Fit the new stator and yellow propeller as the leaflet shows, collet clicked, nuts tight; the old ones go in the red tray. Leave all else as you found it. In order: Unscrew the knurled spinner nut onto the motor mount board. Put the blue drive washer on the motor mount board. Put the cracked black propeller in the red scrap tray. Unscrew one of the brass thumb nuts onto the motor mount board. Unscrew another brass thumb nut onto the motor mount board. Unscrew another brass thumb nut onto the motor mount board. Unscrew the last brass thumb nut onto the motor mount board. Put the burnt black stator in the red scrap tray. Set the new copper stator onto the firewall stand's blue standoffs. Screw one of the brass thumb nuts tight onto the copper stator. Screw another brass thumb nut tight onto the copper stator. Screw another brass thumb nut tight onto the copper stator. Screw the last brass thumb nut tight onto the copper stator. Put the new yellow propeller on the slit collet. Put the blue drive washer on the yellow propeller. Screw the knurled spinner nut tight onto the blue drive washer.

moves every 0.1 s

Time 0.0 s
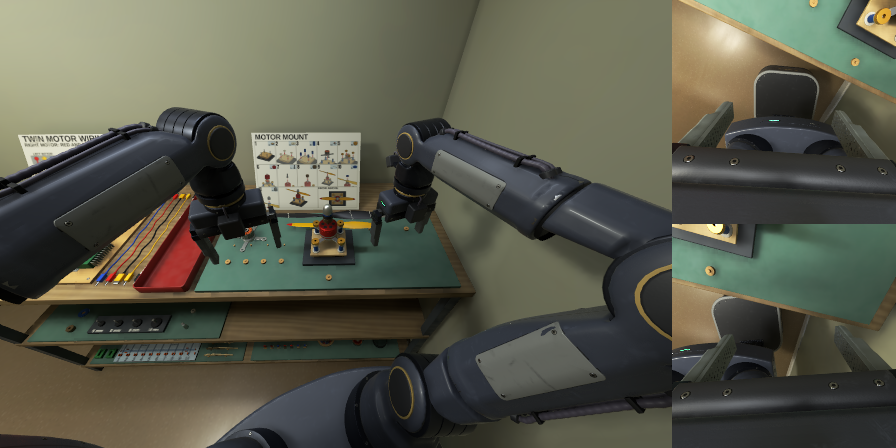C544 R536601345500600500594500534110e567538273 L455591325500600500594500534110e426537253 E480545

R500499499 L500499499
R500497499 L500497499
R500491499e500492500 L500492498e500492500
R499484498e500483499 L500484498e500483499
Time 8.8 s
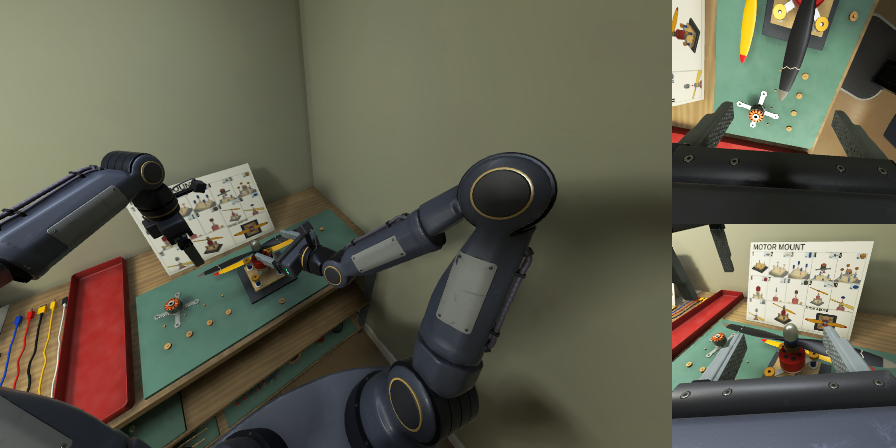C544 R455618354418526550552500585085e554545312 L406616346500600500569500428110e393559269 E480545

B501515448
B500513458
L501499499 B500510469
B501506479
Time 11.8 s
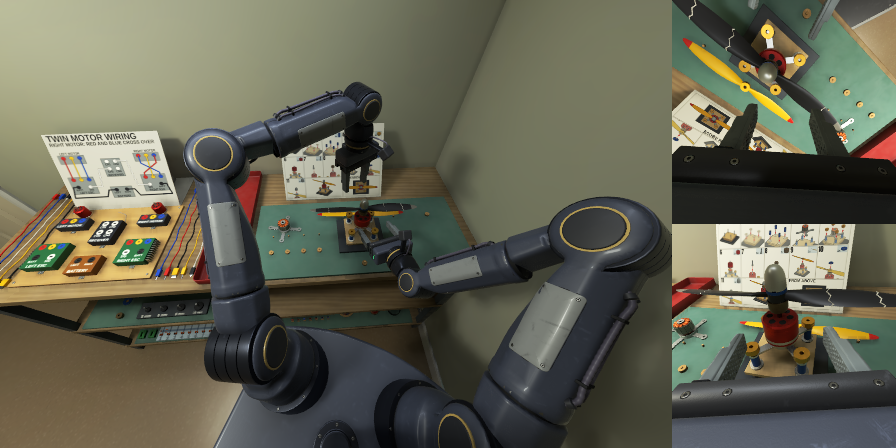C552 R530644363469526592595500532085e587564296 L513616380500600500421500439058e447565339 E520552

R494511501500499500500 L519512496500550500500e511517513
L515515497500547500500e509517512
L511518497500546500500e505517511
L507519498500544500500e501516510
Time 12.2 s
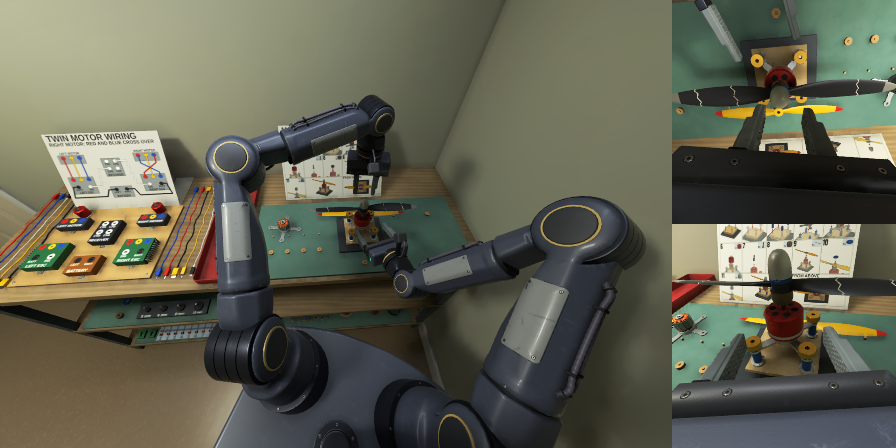C551 R527648364469526591595500533085e586566299 L521623378499600500402499519040e451572345 E520552

L503515499500534499500e499513508
L501510499500523499500
L500505498500512500500
hold
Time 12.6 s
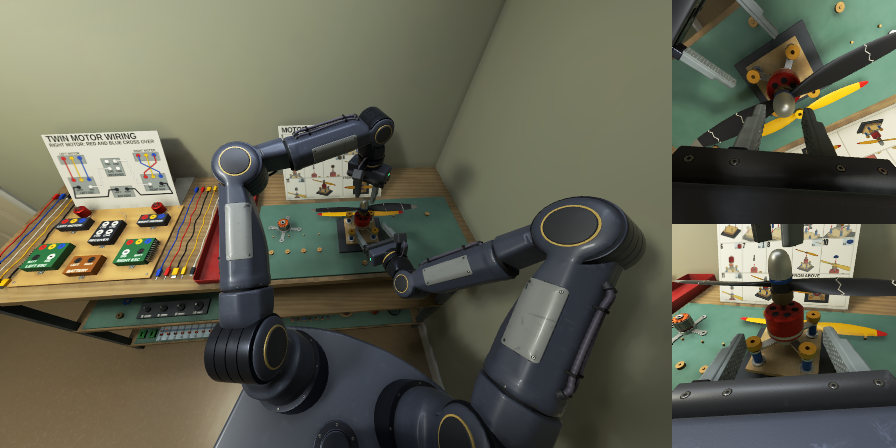C551 R527648364468526591594500533085e586566298 L522628378500600500416500554040e451576347 E520552

hold
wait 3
L500498498
hold
hold
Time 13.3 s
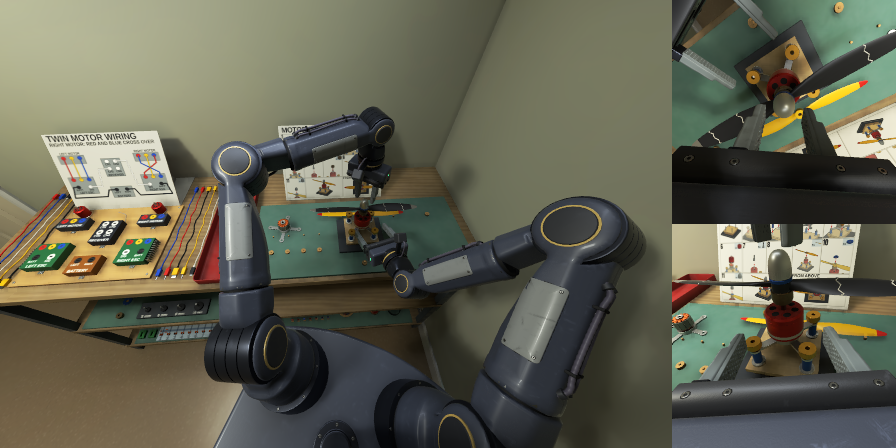C551 R527648364468526591594500533085e586566299 L522628378500600500415500553040e451576347 E520552

hold
R498502507
R495504516
R492505521
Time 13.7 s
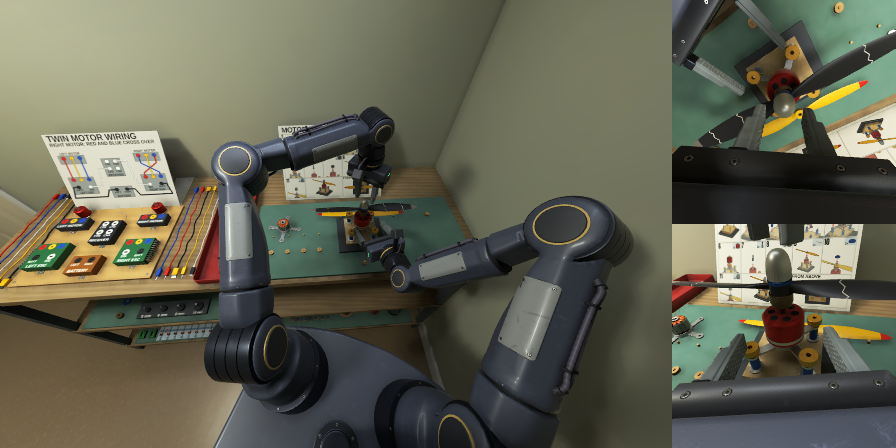C551 R526649367468526591594500533085e585568300 L522628378500600500415500553040e451576347 E520552

R492506521
R492506522
R492506522
R493505519
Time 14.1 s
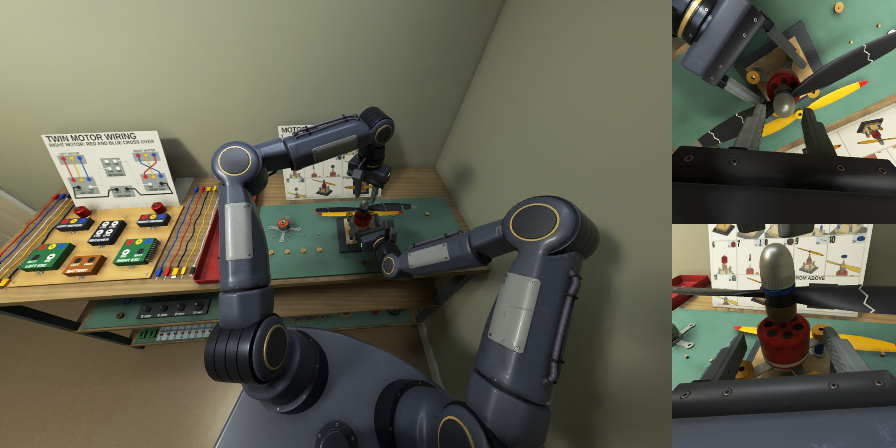C552 R522652379468526591594500533085e582572305 L522628378500600500415500553040e451576347 E520552

R495504514
R498501507
hold
R500499499
R500499499500500500460
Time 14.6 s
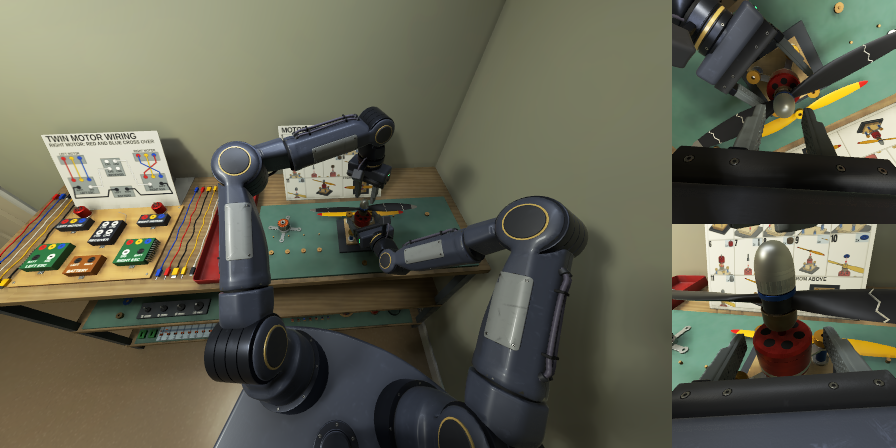C551 R521653382468526591594500533085e580574307 L522628378500600500415500553040e451575347 E520552

R500499499500500500460
R500499499500500500460
hold
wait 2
R500499498500500500460
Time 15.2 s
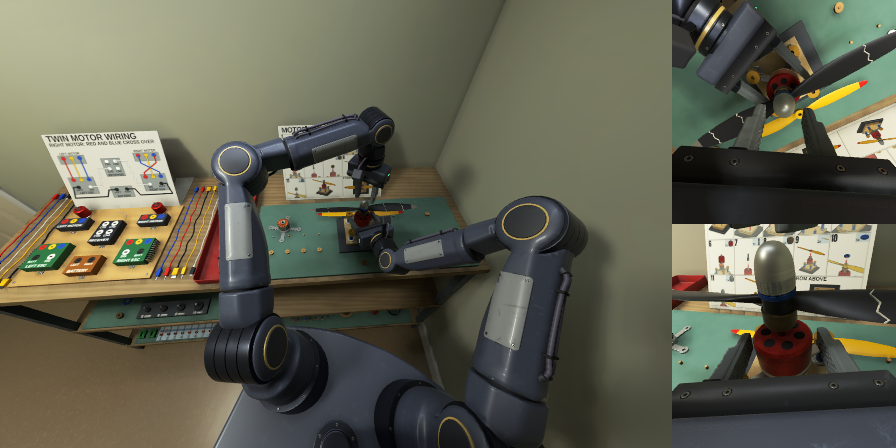C552 R521653382468526591594500533064e580574307 L522628378500600500415500553040e451576347 E520552

R500499498500500500460
R500499499500500500490
R500499499500500500490
R500499499500500500490
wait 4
L501508499
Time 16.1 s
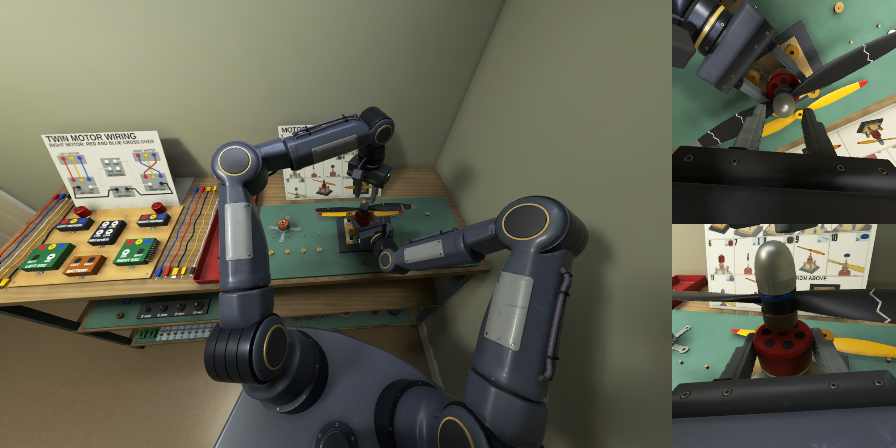C552 R521653382468526591594500533057e580574306 L522628378500600500415500553040e451576347 E520552

L501516499
L500519500
L500517499
L500509498
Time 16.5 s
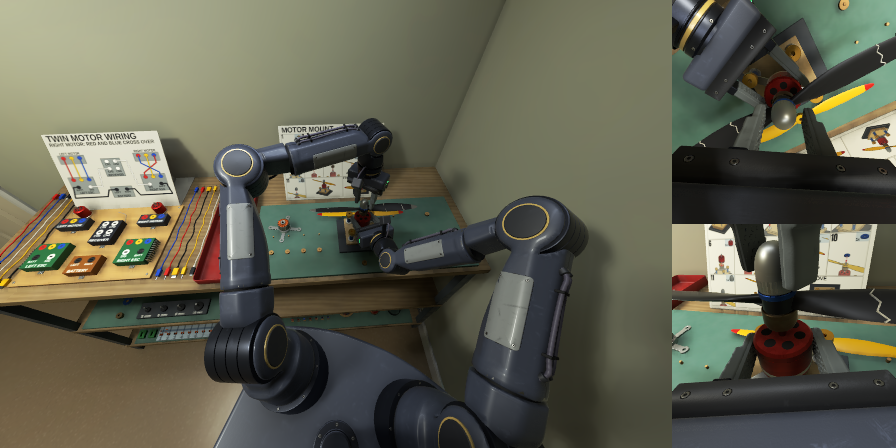C552 R521653382468526591594500533057e580574306 L523635378500600500415500553040e450578348 E520552

L500502499
L500499499
L500499499500501500460
hold
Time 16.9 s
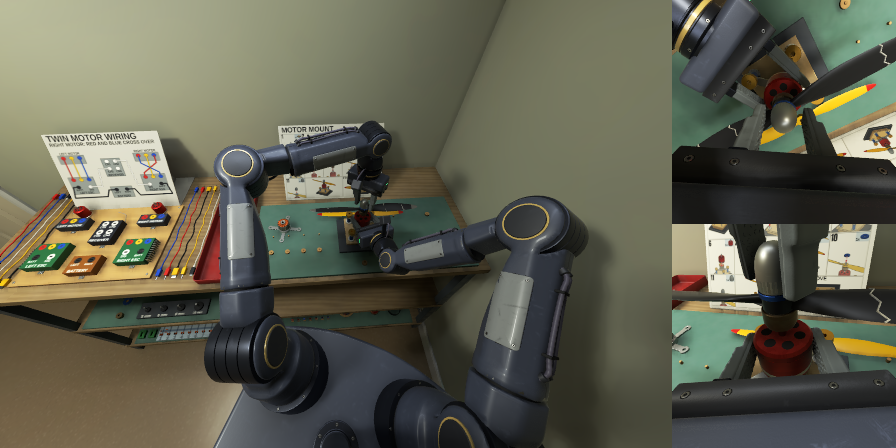C552 R521653382468526591594500533057e580574306 L522636378500600500416500554040e450578348 E520552

hold
hold
hold
hold
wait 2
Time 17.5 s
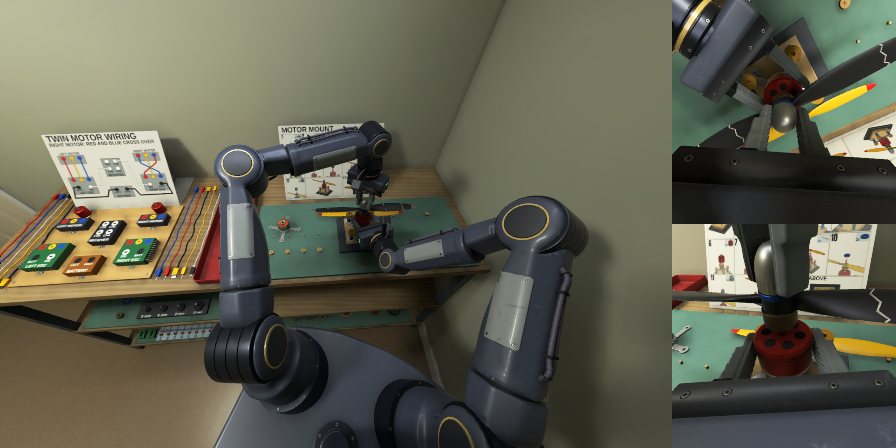C552 R521653382468526591594500533057e580574306 L522636378500600500416500554027e450578348 E520552

L500499498501475500500e501498499
L500499498501450500500
L500499499500441500500
L500499499500440500500e504491495
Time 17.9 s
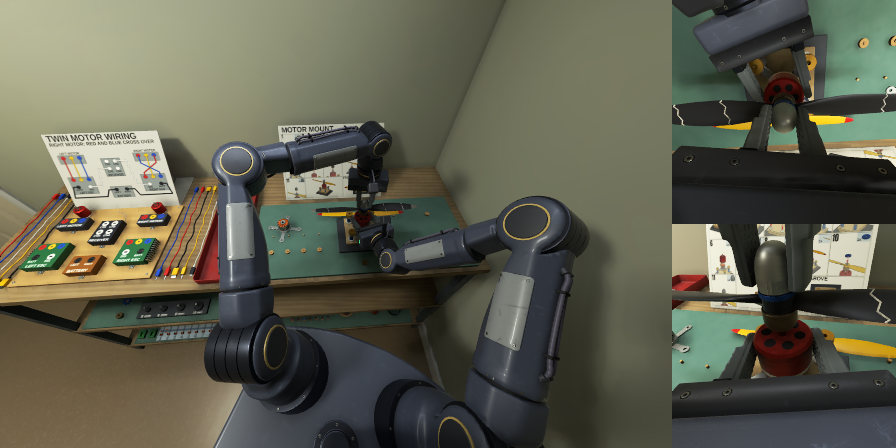C551 R521653382468526591594500533057e580574306 L522636378500600500400500497027e451575346 E520552

L500499499500442500500
L500499499500442500500
L500499499500442500500e505490495
L500499498500441500500
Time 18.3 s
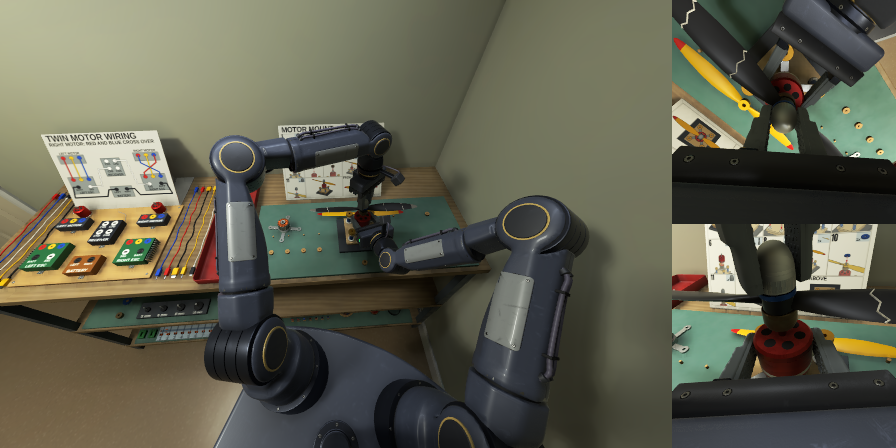C551 R521653382468526591594500533057e580574306 L523636378500600500439500421027e452570344 E520552

L500499498500441500500
L500499498500441500500e506491495
L500499498500440500500
L499499499500441500500
